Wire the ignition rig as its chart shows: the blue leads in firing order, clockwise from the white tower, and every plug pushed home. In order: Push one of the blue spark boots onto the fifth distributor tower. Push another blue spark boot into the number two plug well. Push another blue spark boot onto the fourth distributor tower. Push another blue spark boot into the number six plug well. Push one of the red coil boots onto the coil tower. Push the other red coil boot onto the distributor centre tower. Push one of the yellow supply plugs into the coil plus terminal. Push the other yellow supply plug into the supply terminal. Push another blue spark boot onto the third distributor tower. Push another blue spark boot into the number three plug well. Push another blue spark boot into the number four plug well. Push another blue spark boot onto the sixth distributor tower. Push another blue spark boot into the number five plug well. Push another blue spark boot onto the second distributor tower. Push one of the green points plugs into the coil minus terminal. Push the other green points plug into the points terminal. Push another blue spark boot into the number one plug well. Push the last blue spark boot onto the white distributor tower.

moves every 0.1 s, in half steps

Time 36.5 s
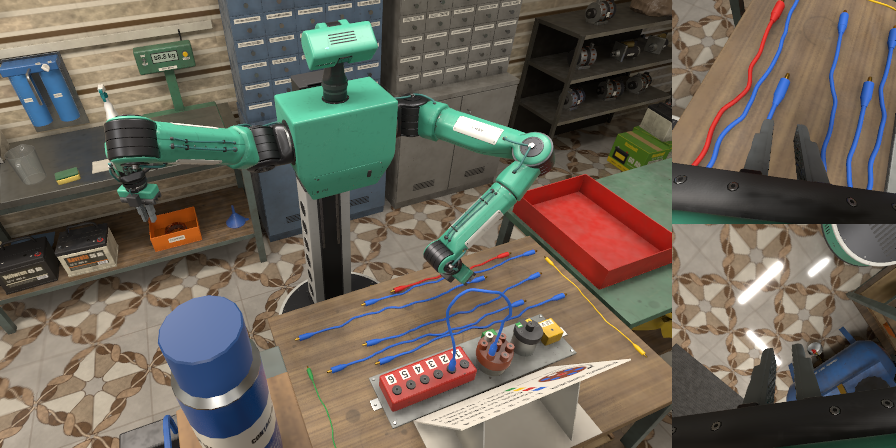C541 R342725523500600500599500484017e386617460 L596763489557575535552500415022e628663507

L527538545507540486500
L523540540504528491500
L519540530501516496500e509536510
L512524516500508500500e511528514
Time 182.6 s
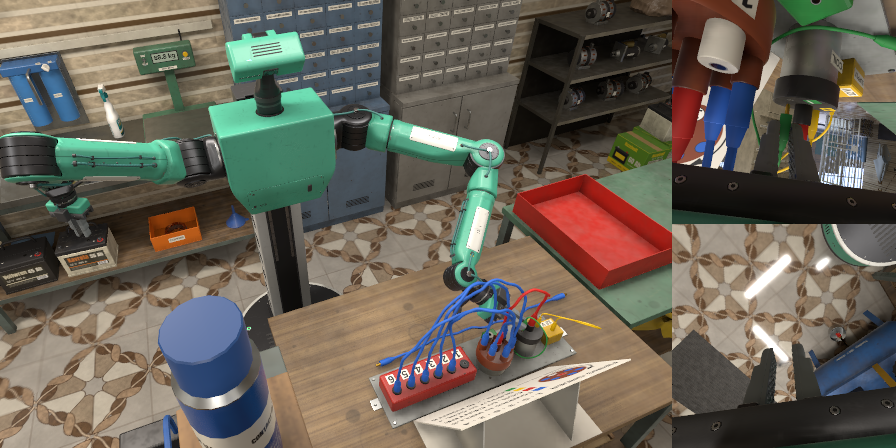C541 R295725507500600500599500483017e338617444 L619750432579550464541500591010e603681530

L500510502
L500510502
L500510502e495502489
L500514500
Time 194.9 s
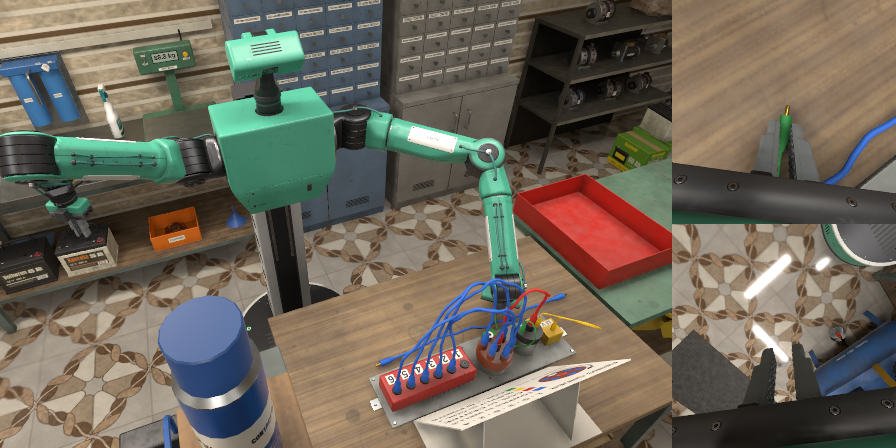C541 R295725507500600500599500483017e338616444 L619780476519587546593500463010e602677525

L490480492495502503500
L483456477489502505500
L478444466474504510500
L473450463461508517500
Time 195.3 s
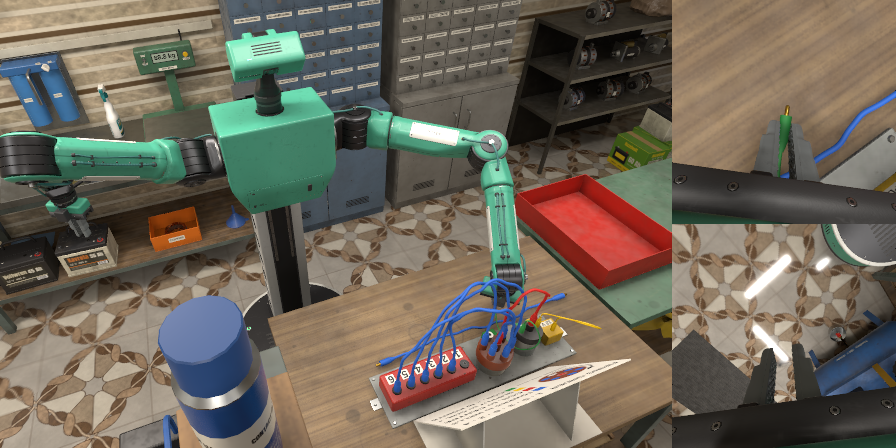C541 R296725507500600500599500483017e338616445 L616772471515593534592500461010e604673529

L475456463454510523500
L477462462452510525500
L479468464450510526500
L479470462450510526500e508498564
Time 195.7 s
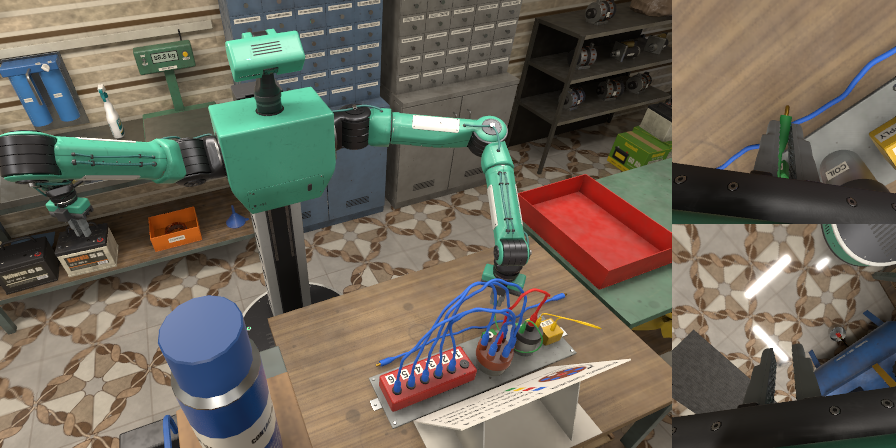C541 R296725507500600500599500483017e338616445 L611764462499600499589500454010e607670545

L479472462453510527500e505500556
L479472460453510527500e503504549
L481476461453510527500
L483478461453510529500
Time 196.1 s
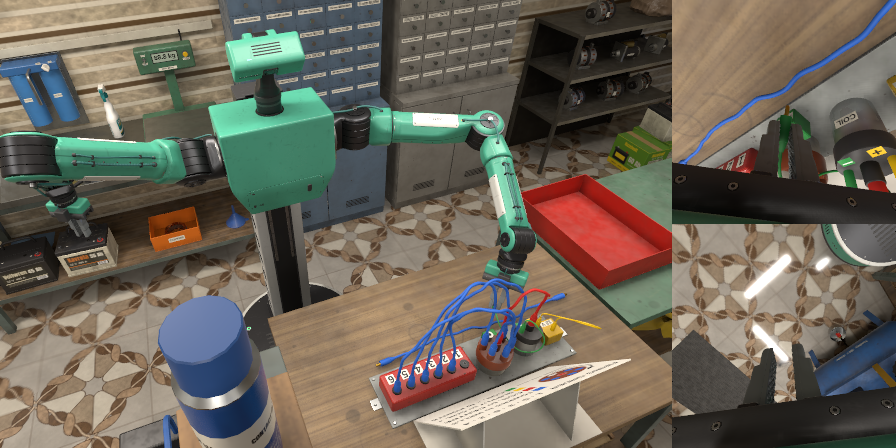C541 R296725507500600500599500483017e338616444 L607760455482594471585500448010e608671555

L485480462454510531500
L488484466454510531500
L489490468456510531500
L491494469458508530500
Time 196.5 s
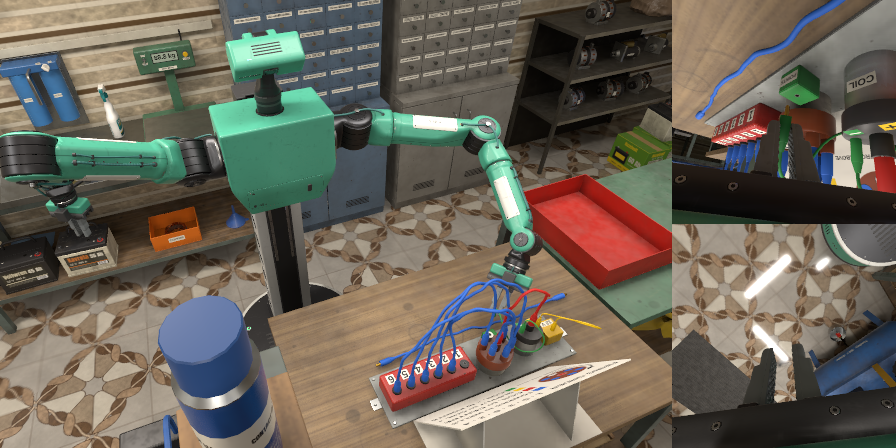C541 R296724507500600500599500483017e338616444 L604756446458571443580500440010e608677559

L493500469462508529500
L494506473467506524500e488564484
L495522477479504515500e485566481
L497534486490502509500e485556481
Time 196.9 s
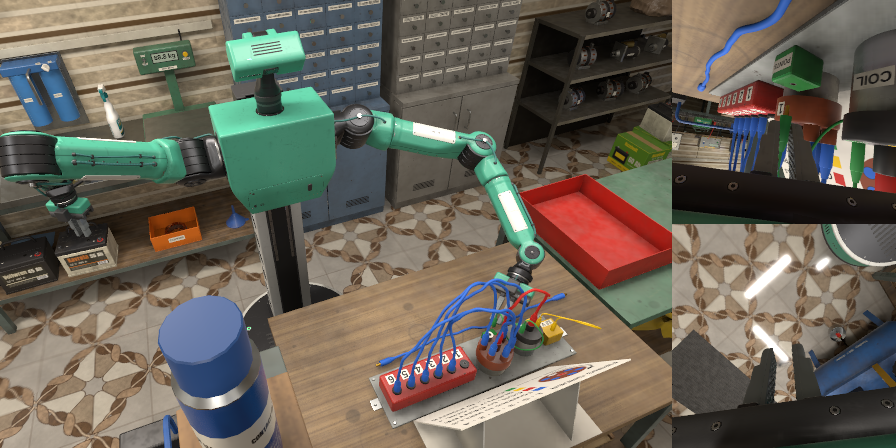C541 R296724507500600500599500483017e338616444 L603759440446551433578500437010e605689557

L496524493
L498510498
hold
hold
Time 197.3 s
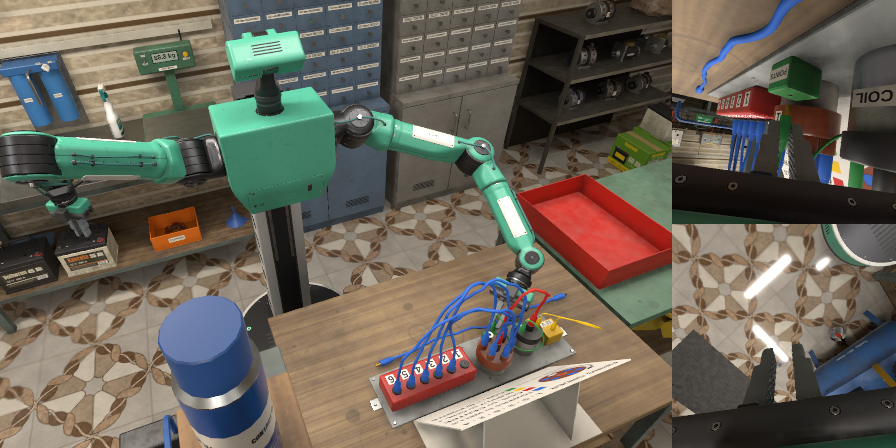C541 R296725507500600500599500483017e338616444 L603762440445550433578500437010e604694555

hold
hold
L500500500
L500504500
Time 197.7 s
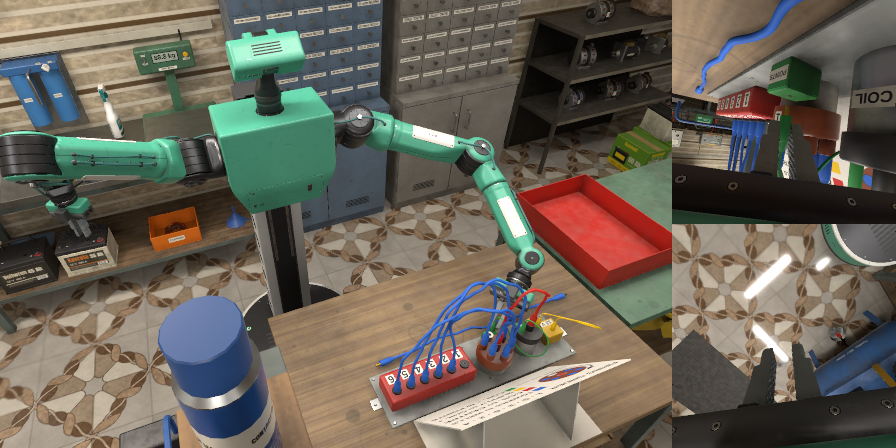C541 R296725507500600500599500483017e338616444 L603762439445550433578500437010e604694555

L498508500e495516497
L498510500
L498510502
L500510502
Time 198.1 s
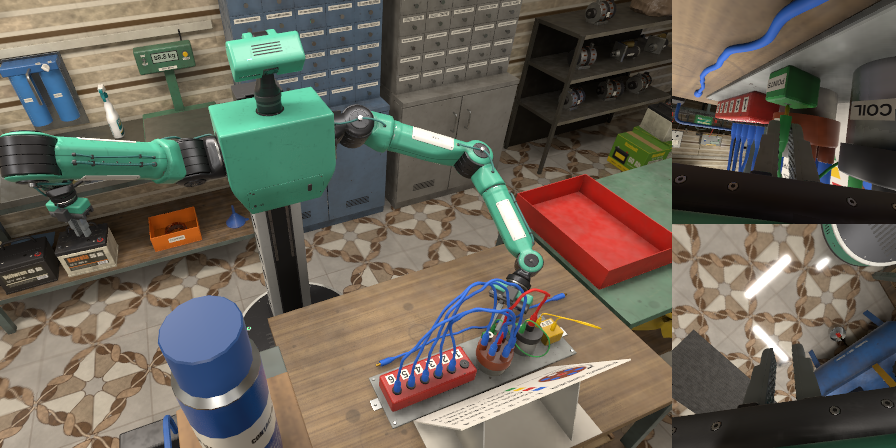C541 R296725507500600500599500483017e338616444 L603764439445550433578500437010e603696554

L498510502
L498510500e494514499
L498512500e493520497
L498516500
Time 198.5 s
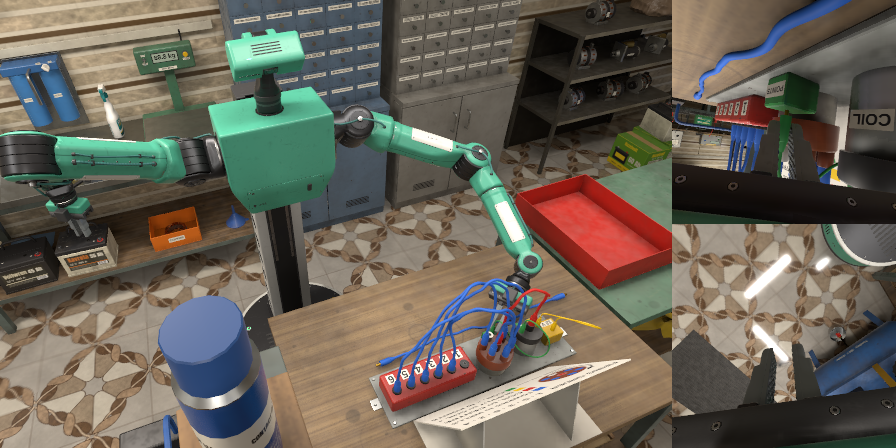C541 R295725507500600500599500483017e338616444 L603766439445550433578500437010e603698554

L498518500
L498520500
L498520500
hold
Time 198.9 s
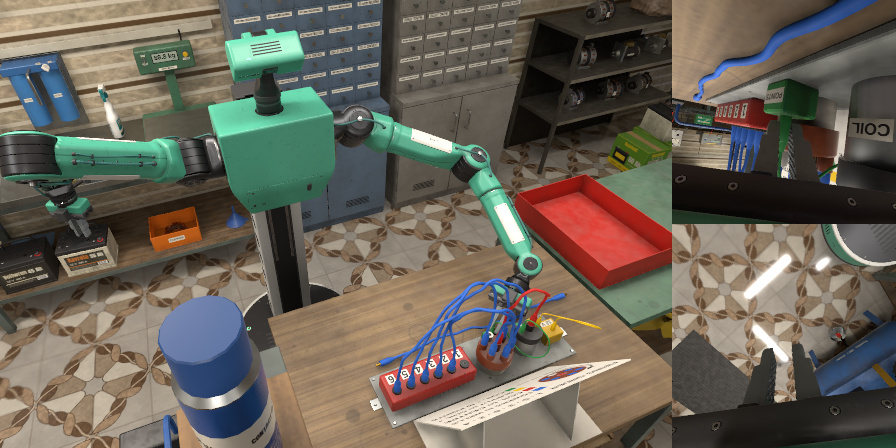C541 R295725507500600500599500483017e338616444 L603767439445549432578500437010e602700554

hold
L498506500e496508501
L500502502502500500510e497510503
L500502502502500500506
L500496502
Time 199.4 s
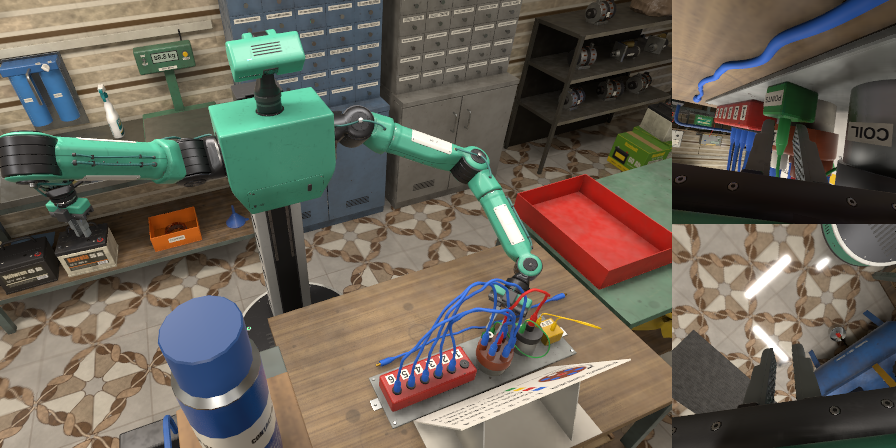C541 R296725507500600500599500483017e338616444 L603768439445550433577501437017e602701554

L505486511
L513480520e499502521
L526466535e500500535
L535454545500498500500e504484544
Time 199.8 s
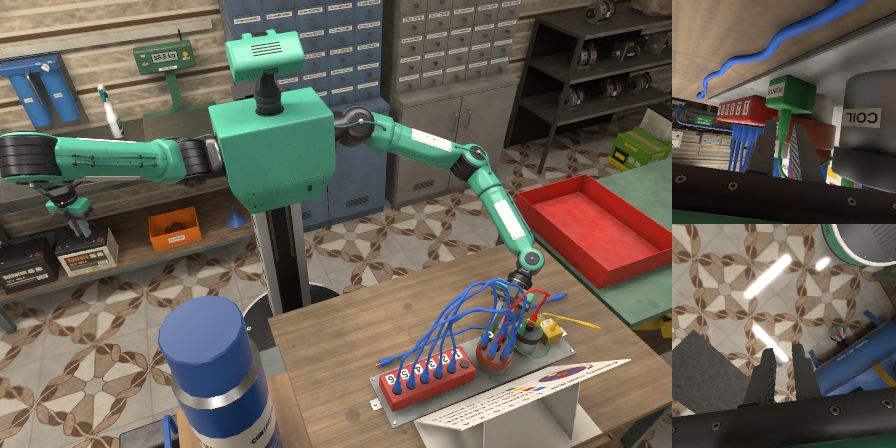C541 R296725507500600500599500483017e338616444 L605765442445550433578500437016e602701559

L523444538505486495500
L499448521512474491500
L479466505520464487500
L470486496524458488500
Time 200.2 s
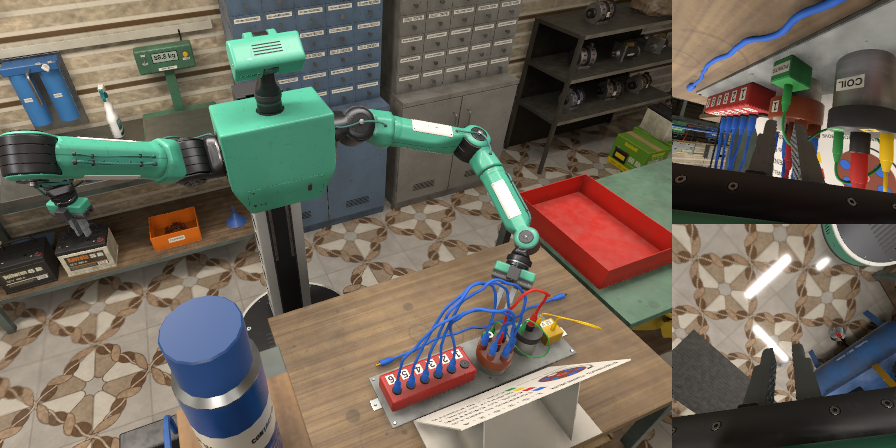C541 R296724507500600500599500483017e338616444 L608755448457557430585500448016e605689570

L470498495523458491500
L474502494521462493500
L476504493519466494506
L474506494520466496500
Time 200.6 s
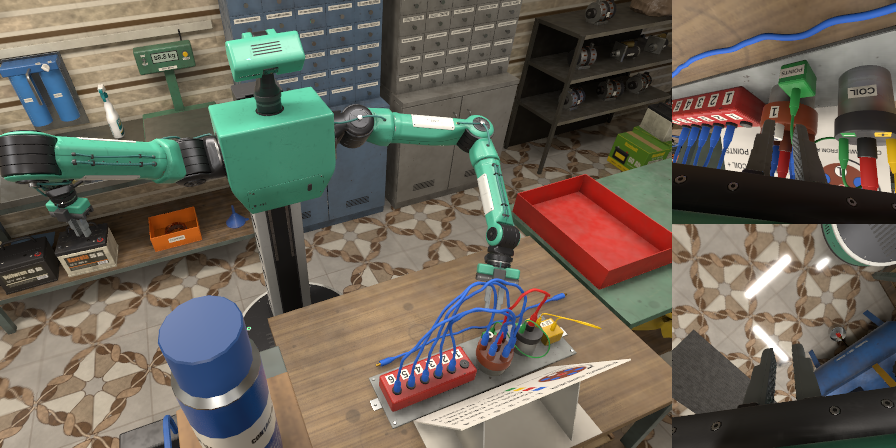C541 R296725507500600500599500483017e338616444 L602755446484572432597500477022e606682570

L472506494522464497500
L470508493524460499500e499524467
L467512489527456500500
L460516488529452502500
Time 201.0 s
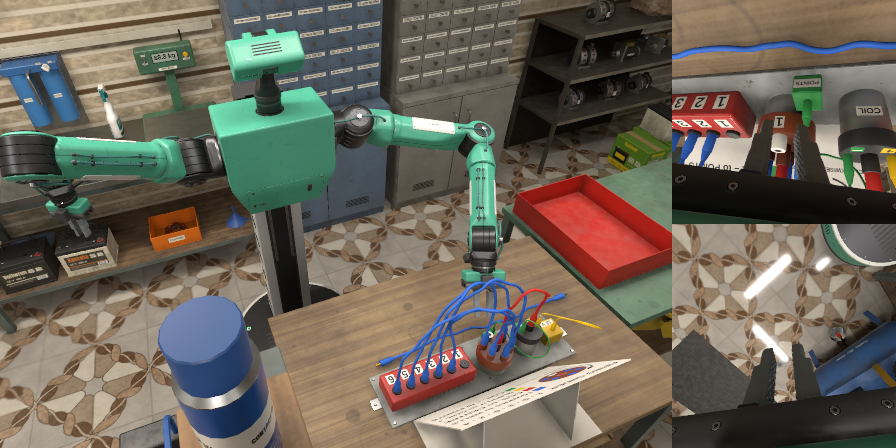C541 R296725507500600500599500483017e338616444 L596757445500581442600501501022e606686564

L458514485530450504500
L454514486528450508500
L452514486527450510500
L450516487527450512500
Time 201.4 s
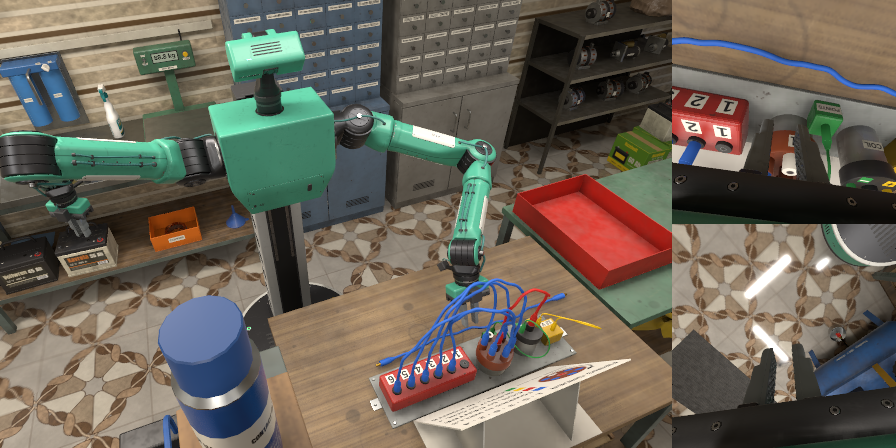C541 R296725507500600500599500483017e338616444 L586761441515593465591501541022e604694548

L450516487526450515500
L450516487524452517500
L450514487523452519500
L448512487521452522500e473522434
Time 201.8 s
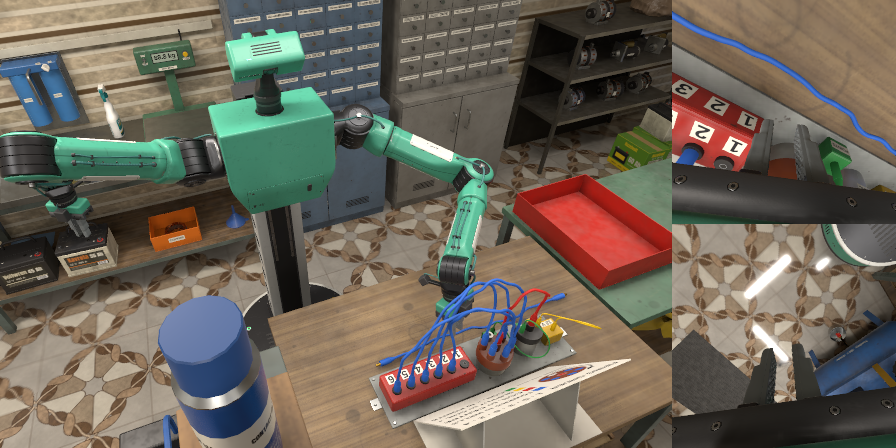C541 R295725507500600500599500483017e338616444 L576764438512598485573501568022e598700532

L448512487519452522500e473520445
L450512487516452523500e473522455
L450510489514452526500
L450508489511450528500
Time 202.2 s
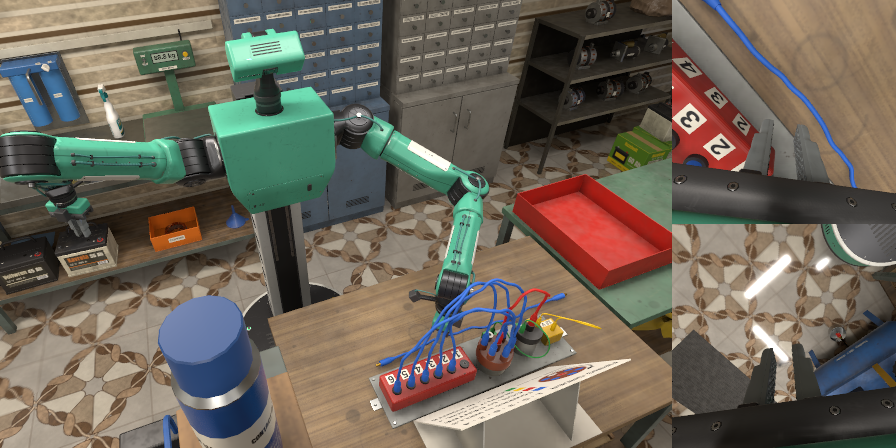C541 R295725507500600500599500483017e338616445 L564767435495600502540500591022e593705522

L450508489509450529500
L453508490507452529500
L455504490503452530500
L455504492500452529500
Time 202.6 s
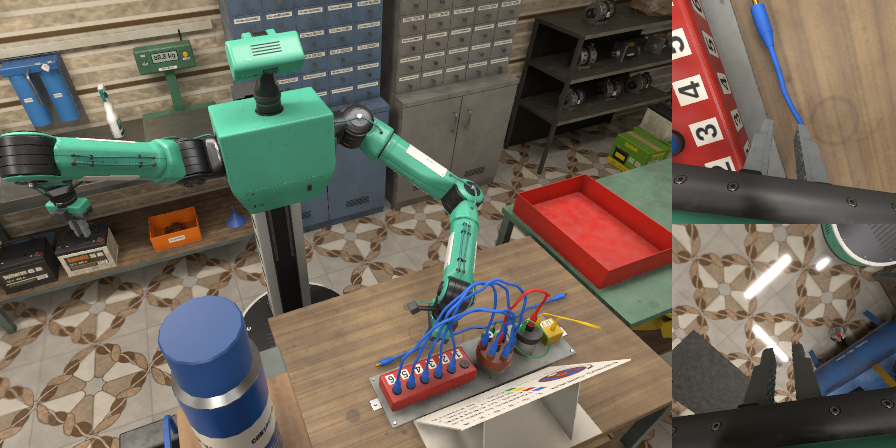C541 R295725507500600500599500483017e338616445 L554769432473596501505500600022e590711522

L451502491498452527500
L449500491496454528500e497524523
L449498491493458524500
L449498491494466520500
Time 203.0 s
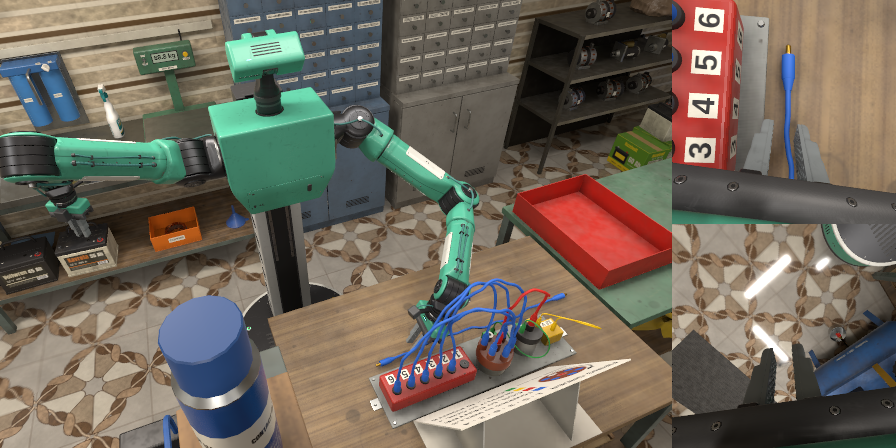C541 R295725507500600500599500483017e338616444 L543770429457590487471500596022e589716527

L447498492497476513500
L455498494497486507500
L475498498
hold
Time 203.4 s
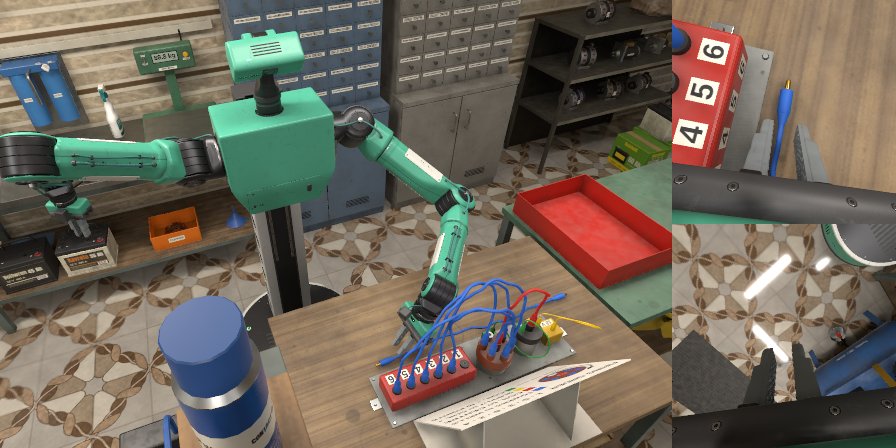C541 R295725507500600500599500483017e338616444 L534770428454587480460500592022e587720527

hold
hold
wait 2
L503498503
hold
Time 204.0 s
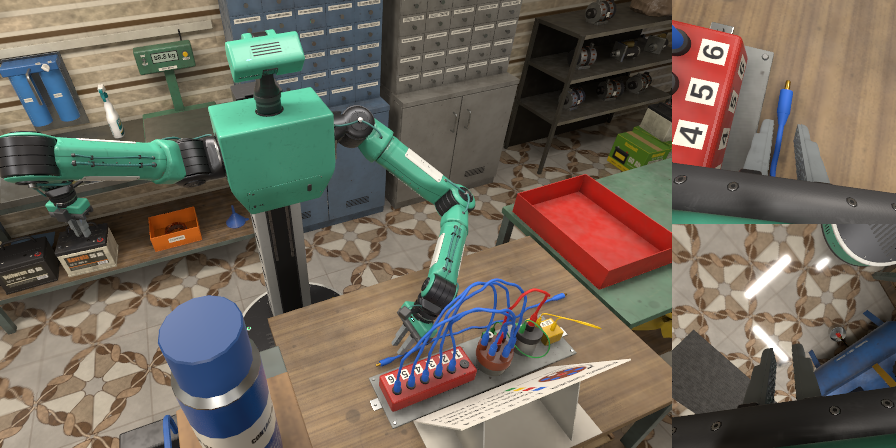C541 R295725507500600500599500483017e338616444 L535770428454587480460500592022e587720528

hold
hold
L480510492
L462522484
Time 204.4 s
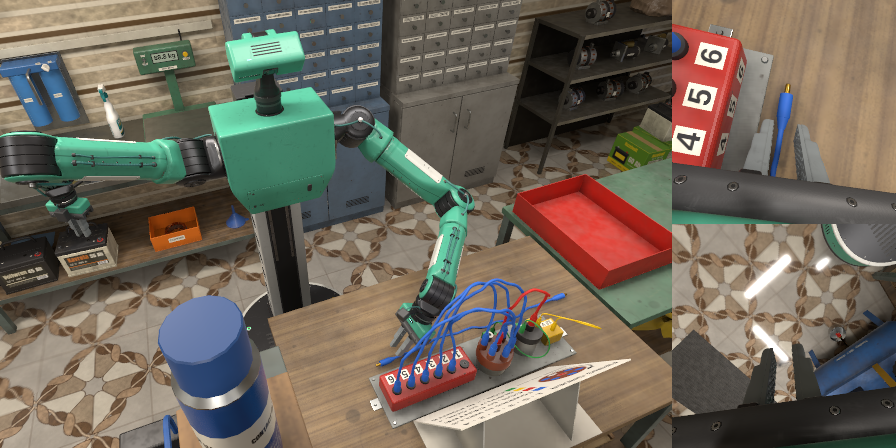C541 R295725507500600500599500483017e338616444 L533770427454586480460500592022e586720527

L462530486
L473532490
L483530496
L489524498
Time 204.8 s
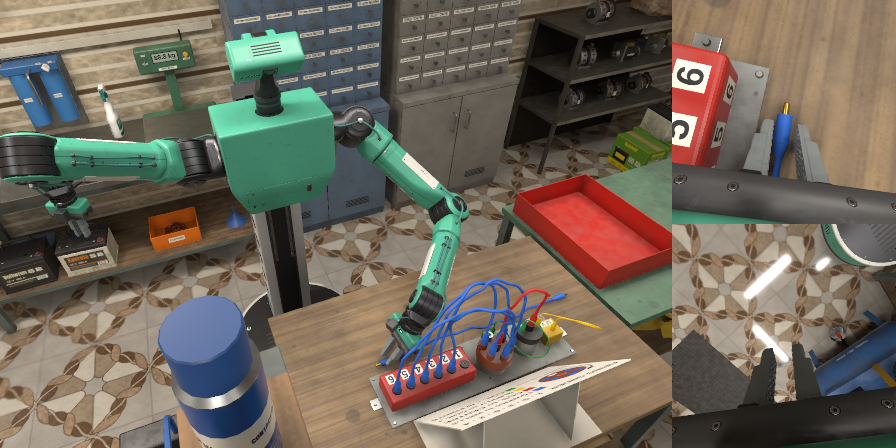C541 R295725507500600500599500483017e338616444 L526778424454587480460500592022e582724523

L498518500
L500510500
L500506502
L500506502
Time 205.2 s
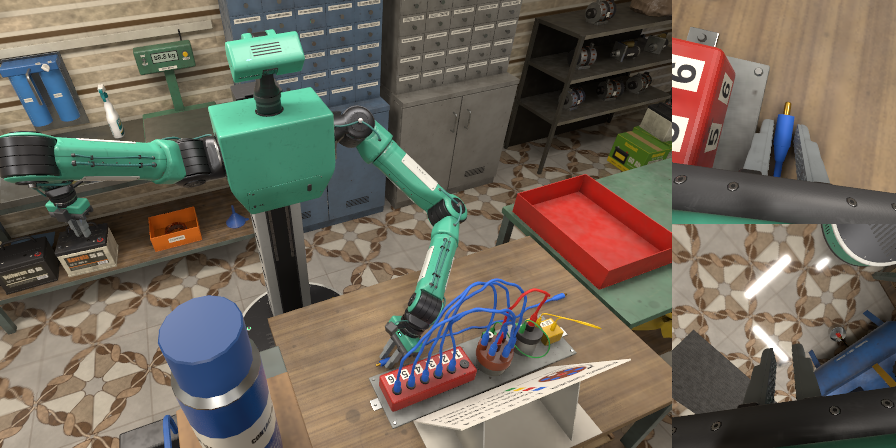C541 R295725507500600500599500483017e338616444 L526780424454587480460500592022e581725523

hold
hold
L500504502500500500478
hold
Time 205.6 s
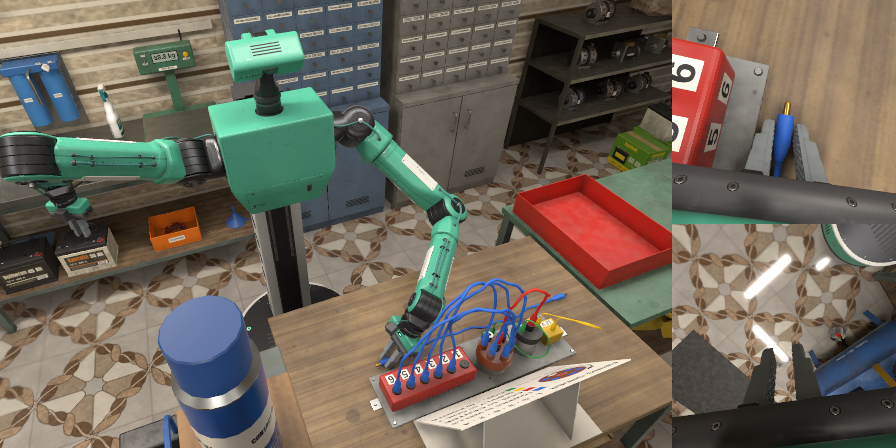C541 R295725507500600500599500483017e338616444 L526780424454586480460500592015e581725523

hold
hold
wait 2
L505478505504500491500
L510454510509500477500
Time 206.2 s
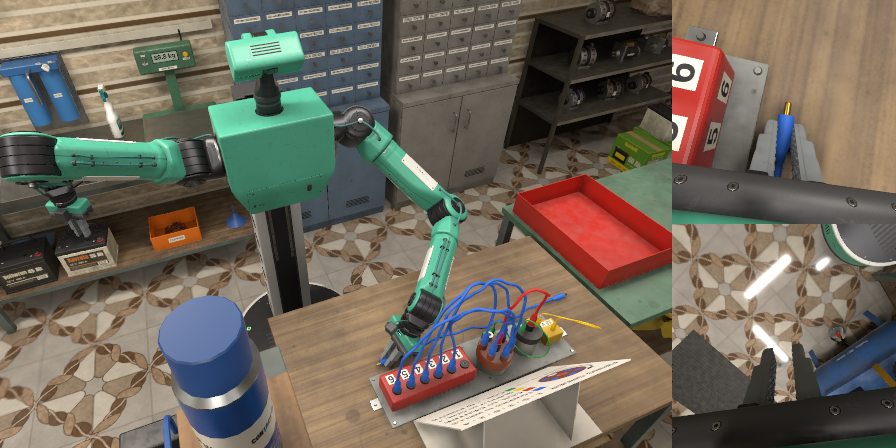C541 R295725507500600500599500483017e338616444 L526779424456588481460500592015e581725522

L517444511514502464500e513452458
L525452511518504455500e505448441
L534456507519510448500
L542458505519516448500
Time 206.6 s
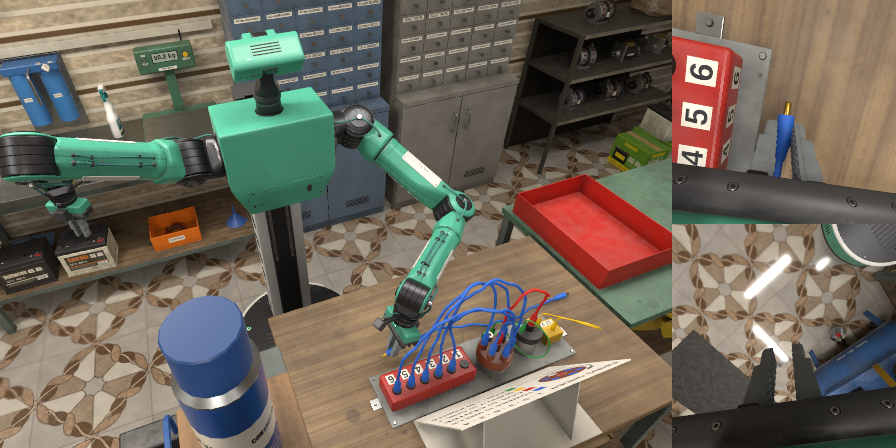C541 R295725507500600500599500483017e338616444 L530770426480597491462501593015e583715512

L547458500518526451500
L549460497514532454500
L552460496508536455500
L554460494504538456500
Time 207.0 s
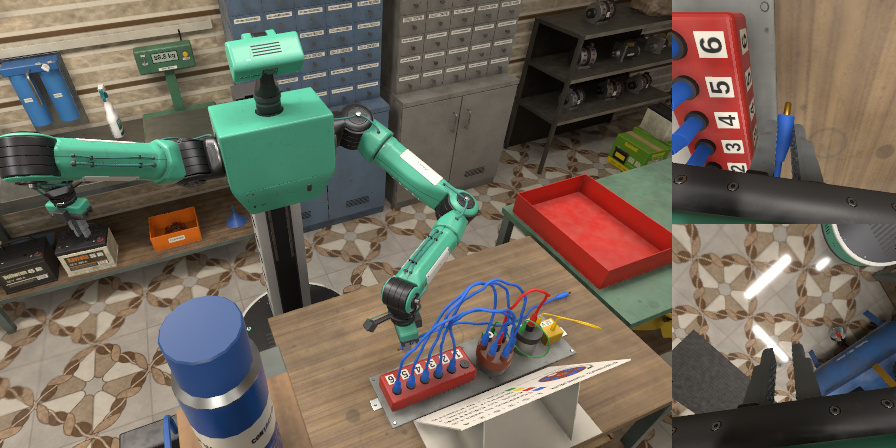C541 R295725507500600500599500483017e338616444 L540762425514599502481500598015e581705502

L557462489502538456500e505452476
L560462486500540457500
L562462486496538456500
L564464483492538457500
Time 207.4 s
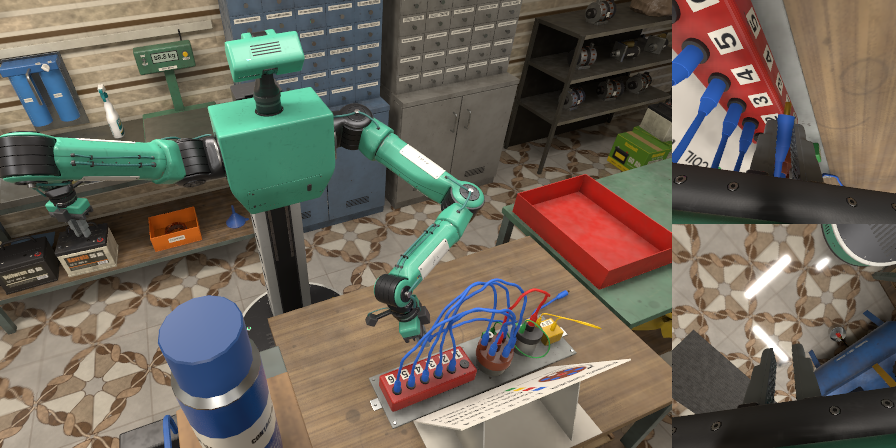C541 R295725507500600500599500483017e338616445 L554753422548588493514501599015e584696499

L563468481490538457500
L563472481489538459500
L561480480485540462500e526472525
L561488480482540465500e530476534
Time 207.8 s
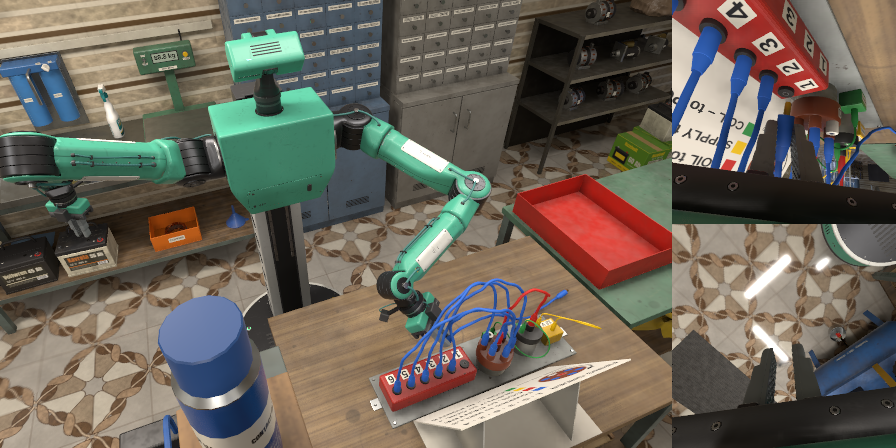C541 R295725507500600500599500483017e338616445 L567747417566569470541500591015e589689504

L555502479481538470500
L547520483484534475500
L534536488488522484500
L521546495494512493500
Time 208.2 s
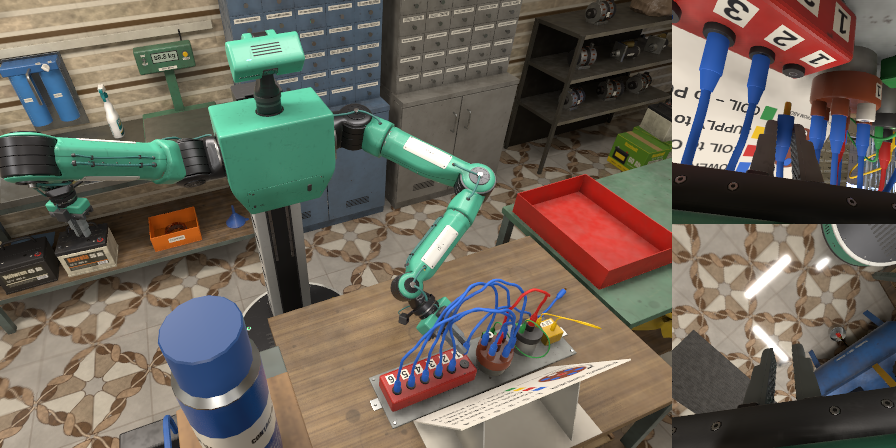C541 R295725507500600500599500483017e338616444 L577751413568552448561500579015e593689511

L508532498
hold
L500498502498500500500
hold
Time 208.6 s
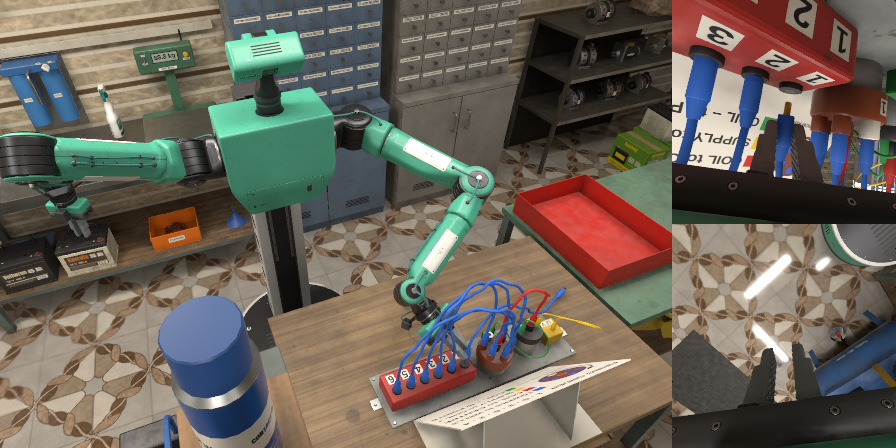C541 R295725507500600500599500483017e338616444 L578755413567550445563500578015e593692511

hold
hold
L500498502
hold
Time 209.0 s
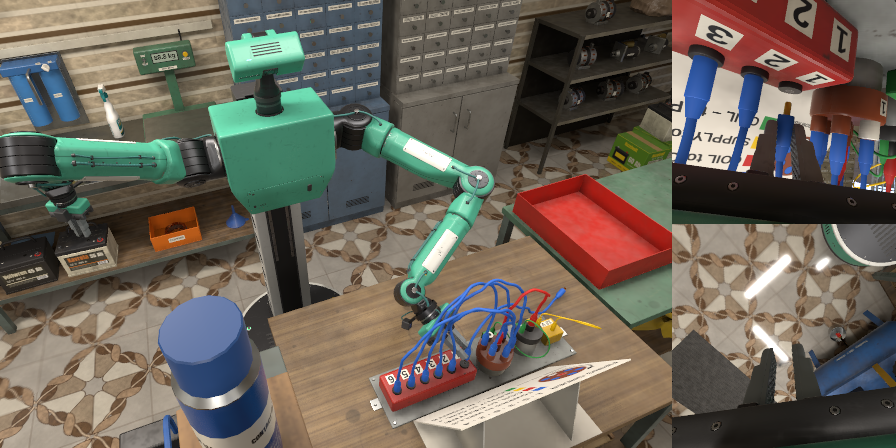C541 R295725507500600500599500483017e338616444 L578755413567550445563501578015e593692511

L500502502
L500506502
L500508502e497500495
L500510502e497500495
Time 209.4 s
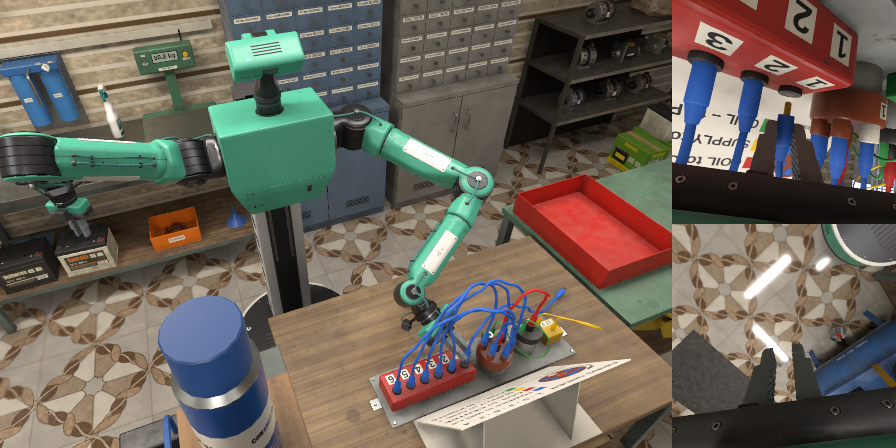C541 R295725507500600500599500483017e338616444 L578756413567550445563501578015e593692511

L500510502e494502491
L500512502e495506495
L502510502
L502510502
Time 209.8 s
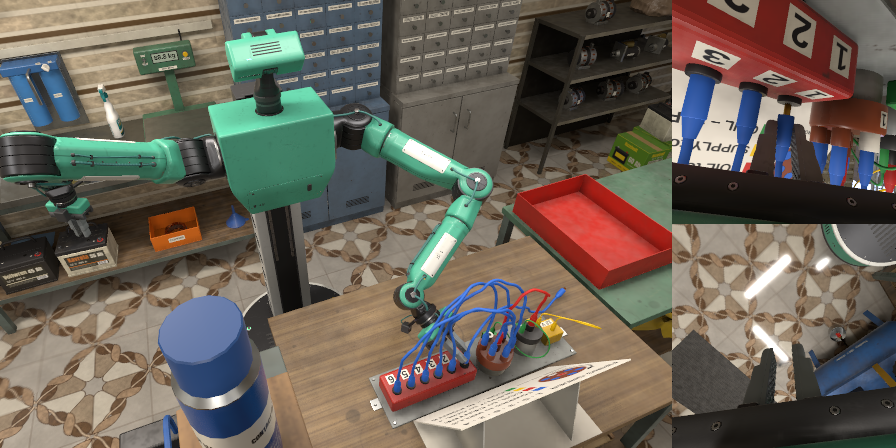C541 R295725507500600500599500483017e338616445 L578759413567550445563500578015e592693510

L500512502
L502514502
L502516502
L502516502
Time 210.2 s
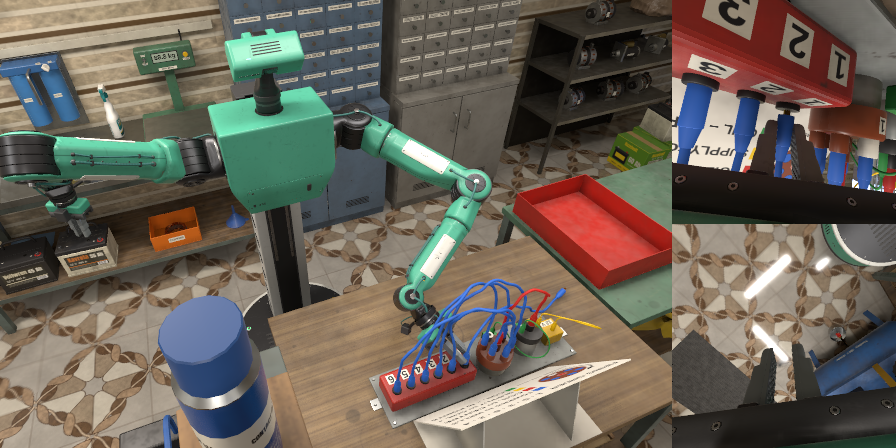C541 R295725507500600500599500483017e338616444 L578760413567550445563501578015e592694510

L502518502
L502522500
L502524500
hold
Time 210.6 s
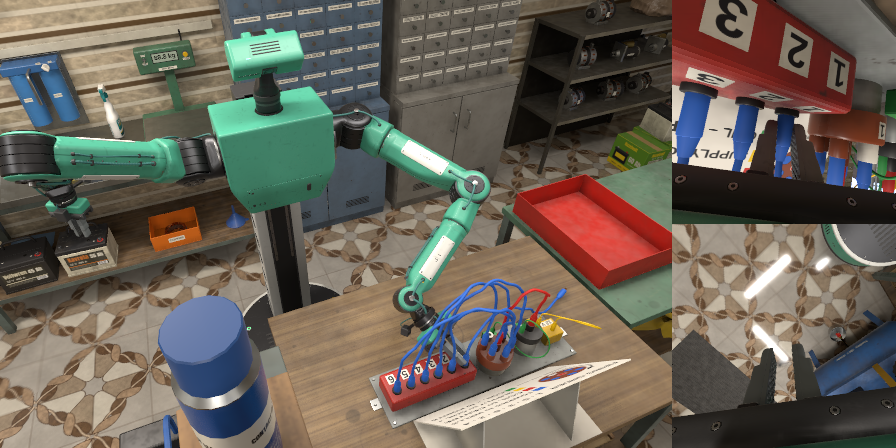C541 R295725507500600500599500483017e338616444 L578761413568549445563500578015e591695510

hold
hold
L502508502
L501502504502502502510
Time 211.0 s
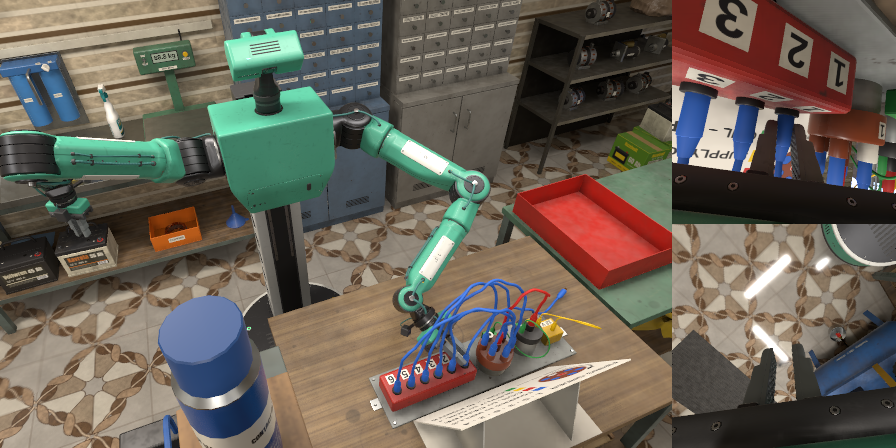C541 R295725507500600500599500483017e338616444 L578761413568549445563500578015e591695510

L501502504502500502507
L500498502500500502500
L500496502
L499494504
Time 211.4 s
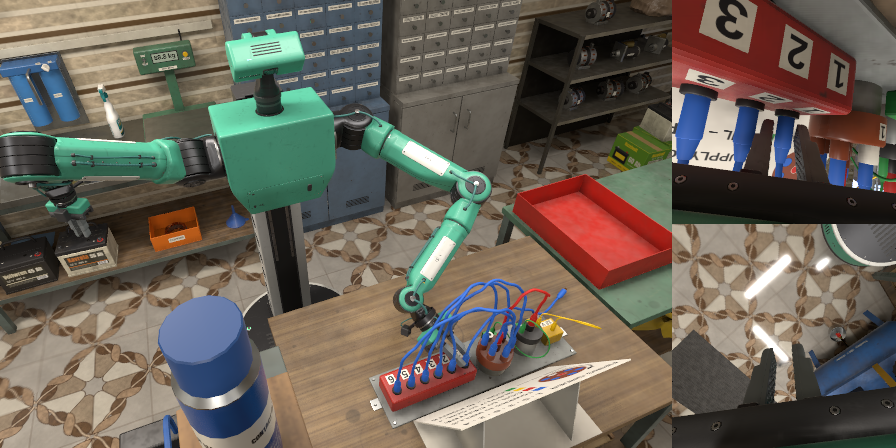C541 R295725507500600500599500483017e338616444 L578762413567550446563500578022e591695510

L494490510
L485482516
L468468530e507486503
L462452541e512478508
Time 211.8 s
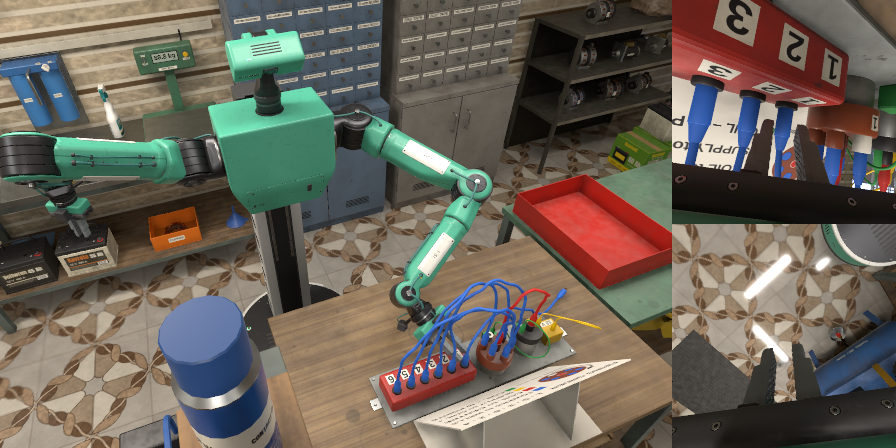C541 R295725507500600500599500483017e338616445 L574758416567550445563500578022e592693511

L488440548503504503500e528464533
L528440551509508510500
L563454553519520518500
L581472557526532525500
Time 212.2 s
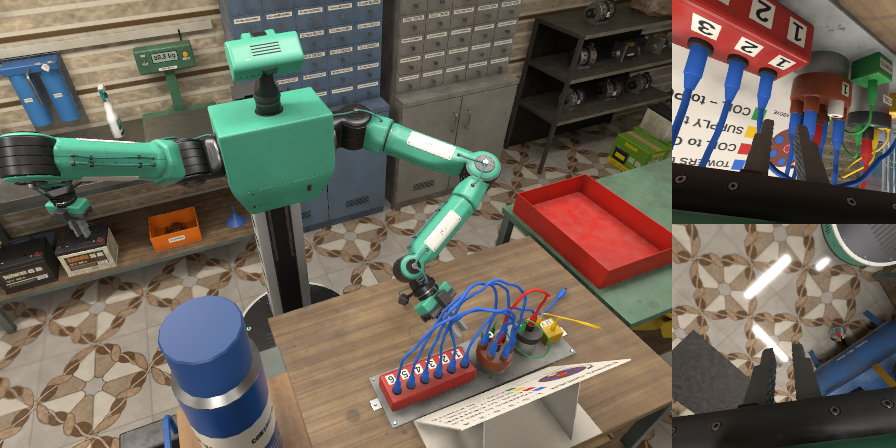C541 R295725507500600500599500483017e338616444 L578747426559559445569500573022e601684524

L580484554531538526500e542436622
L575490549532538525500e527442601
L572496545534540523500e516452580
L574500545534540521500e510462561
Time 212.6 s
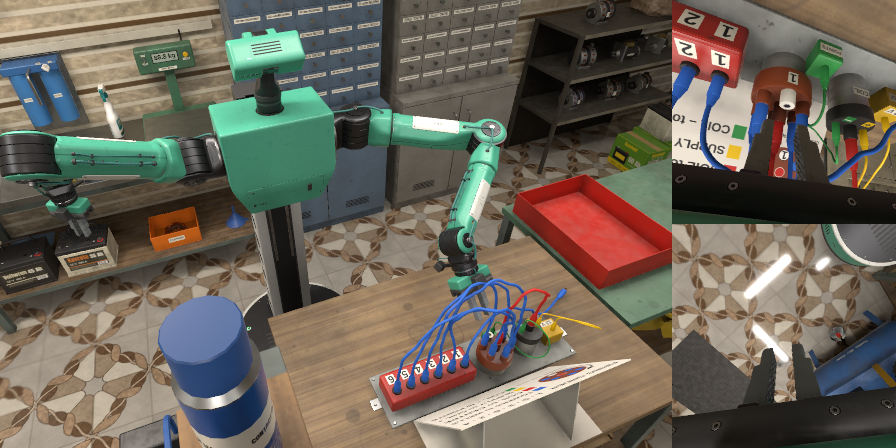C541 R296725507500600500599500483017e338616445 L592745435535578447584499554022e608672547

L576502544535540517500
L578504546536540514500
L579508548538542512500
L579510548539542510500
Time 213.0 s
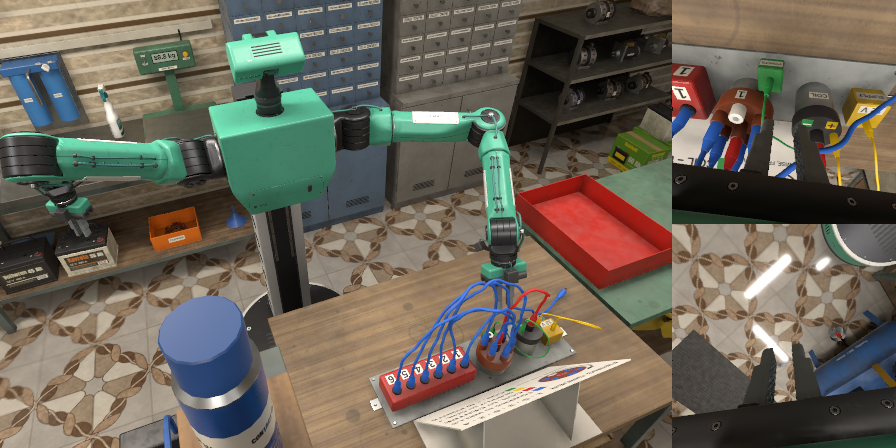C541 R296724507500600500599500483017e339617444 L611746446508593465597500523022e608668554

L577514548540542505500
L578516546539542501500
L578518546538542497500
L578520546540542495500e493502440
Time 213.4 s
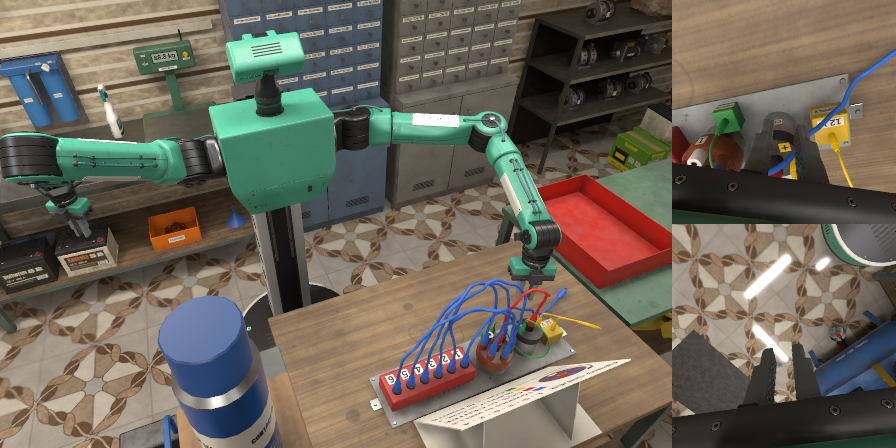C541 R296725507500600500599500483017e339617444 L628750456499600492600500493022e608668547

L576522546541542493500e489502435
L573522543541542489500e487504433
L571524541538540485500
L569526540537542481500
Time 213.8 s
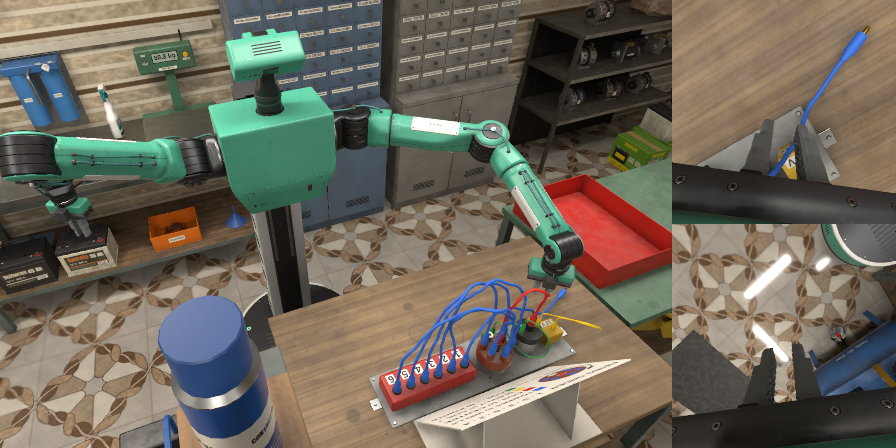C541 R296724507500600500599500483017e338616445 L643755464507598519593501463022e605669534

L569530542534544480500
L569532540530544479500
L568538538522540481500
L563542535517534484500e492518483
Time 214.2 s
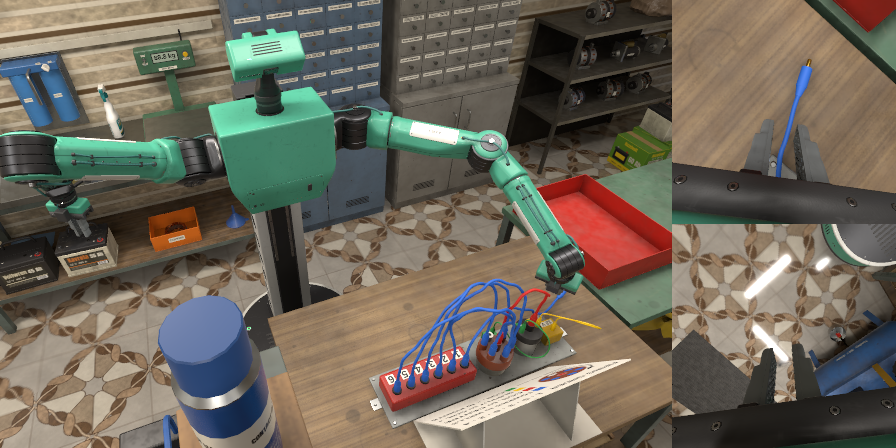C541 R296725507500600500599500483017e338616445 L658762473527590534578500437022e604674529

L552544529510524490500
L535538521503514495500
L517524512
hold
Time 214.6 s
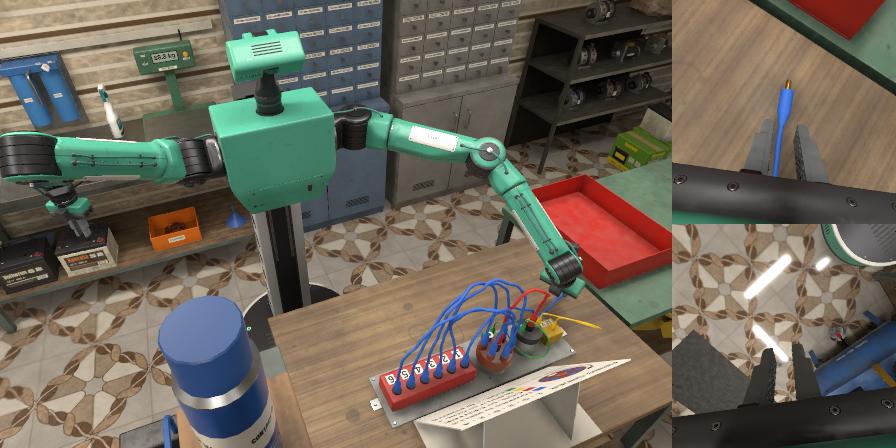C541 R296725507500600500599500483017e338616445 L666770477535587535570501429022e603677527

hold
hold
hold
hold
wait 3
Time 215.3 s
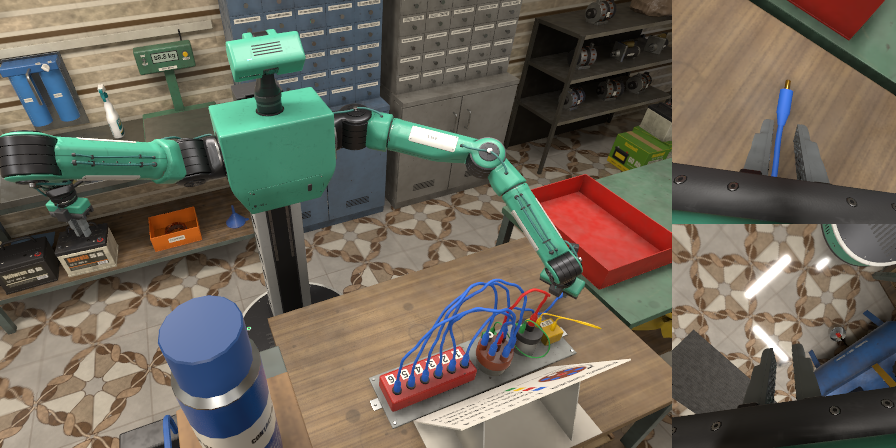C541 R296725507500600500599500483017e338616444 L666770477535587535570500429022e603677527

L512508516
L525520529
L526528531500502500500
L519530522
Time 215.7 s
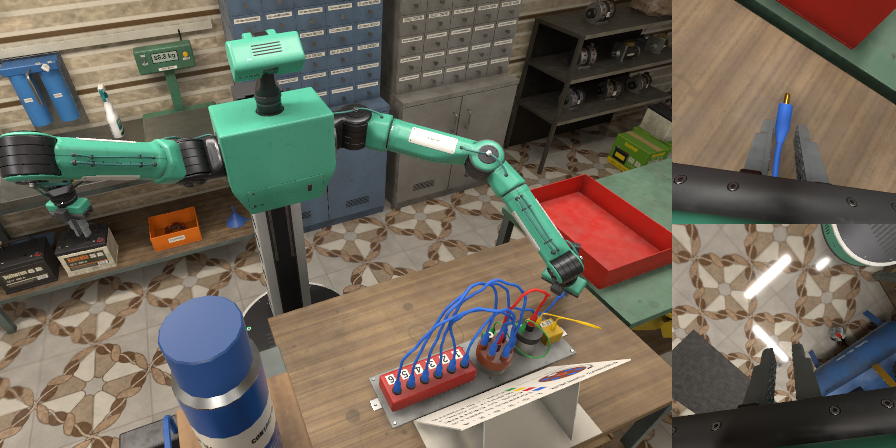C541 R296725507500600500599500483017e338616444 L670774481535587535570500428022e603680528

L512528516
L506524509
L501516504
L498510502
